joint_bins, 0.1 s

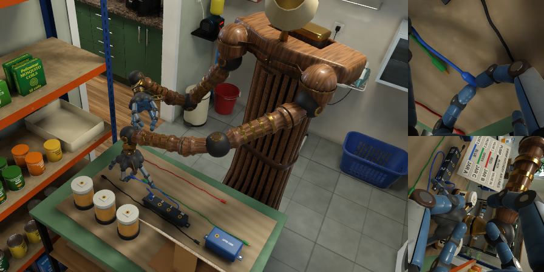R joints 90 28 -62 122 96 -92 -2, 560 -307 306, 40 84 -38, 75 -6 66, 55, tips 0 -38 179, 38 0 179, 0 37 178, -37 0 179. L joints -16 73 -89 49 76 -79 -93, 685 -274 56, 0 -1 -100, 93 36 0, 7, tips 0 13 162, 127 0 172, 0 -14 162, -122 0 174. Torso joints 440. Base. Camera 1339 731 1364, -58 -50 -65, -71 69 11

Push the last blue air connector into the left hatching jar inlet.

128 128 128 128 128 128 128 72 128 128 128 128 128 128 128 128 128 128 128 128 134 127 130 137 127 127 148 0 128 128 128 128 128 128 128 128 128 128 128 128 128 128 128 128
